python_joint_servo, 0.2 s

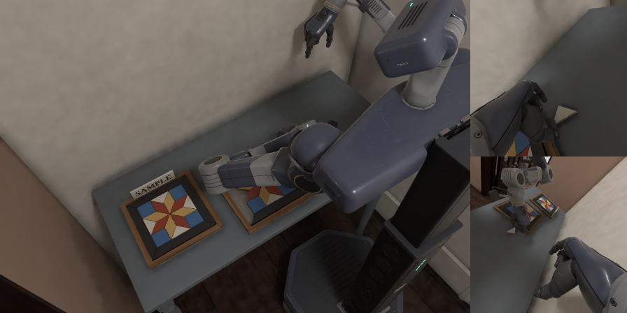R joints 33 76 -47 66 92 -105 -60, 534 -171 273, 0 0 -100, -4 100 0, 53, tips 15 0 124, 15 93 126, 6 43 74, -10 40 66, -22 39 60. L joints 35 58 -114 117 14 -82 85, 374 37 41, 0 0 -100, -99 17 0, 23, tips 17 -20 107, 16 -73 108, 6 -43 74, -10 -40 66, -21 -39 60. Torso joints 608. Base. Camera -273 571 1133, 54 -25 -81, -51 -86 -8
right.servo_j([0.568, 1.318, -0.816, 1.154, 1.603, -1.835, -1.045])
right.gripper.move(0.053)
right.move_thumb(0.015, 0.000, 0.124)
right.move_index(0.015, 0.093, 0.126)
right.move_middle(0.006, 0.043, 0.074)
right.move_ring(-0.010, 0.040, 0.066)
right.move_little(-0.022, 0.039, 0.060)
left.servo_j([0.605, 1.012, -1.992, 2.046, 0.242, -1.424, 1.489])
left.gripper.move(0.023)
left.move_thumb(0.017, -0.020, 0.107)
left.move_index(0.016, -0.073, 0.108)
left.move_middle(0.006, -0.043, 0.074)
left.move_ring(-0.010, -0.040, 0.066)
left.move_little(-0.021, -0.039, 0.060)
torso.move(0.608)
base.move(0.000, 0.000, 0.000)

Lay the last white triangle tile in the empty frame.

right.move_thumb(0.016, 0.000, 0.124)
right.move_middle(0.006, 0.044, 0.073)
right.move_little(-0.021, 0.039, 0.060)
left.servo_j([0.555, 0.986, -1.994, 2.011, 0.222, -1.421, 1.501])
left.move_thumb(0.016, -0.020, 0.107)
